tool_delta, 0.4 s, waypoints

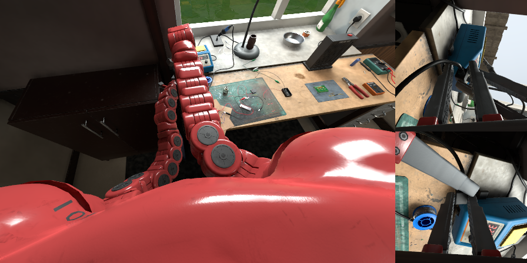R -47 517 652, 7 91 40, -38 -35 85, 19. L -71 530 644, 28 22 93, -12 -96 26, 23. Camera 590, 0 89 45, 100 0 0

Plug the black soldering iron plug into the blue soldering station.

R500500500500500500481 L500500499500500500477
